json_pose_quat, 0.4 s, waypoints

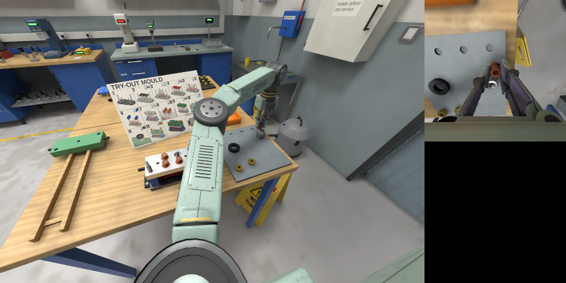R 712 -454 76, 1 0 -100, -7 -100 0, 19. Base. Camera 234 -28 495, 69 -24 -68, -33 -94 0
{"arm": {"position": [0.712, -0.454, 0.076], "rotation": [0.002, 0.999, -0.033, 0.003], "gripper": 0.019}, "base": [0.000, 0.000, 0.000]}

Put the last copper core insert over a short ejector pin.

{"arm": {"position": [0.699, -0.384, 0.139], "rotation": [0.002, 0.999, -0.033, 0.002], "gripper": 0.015}}
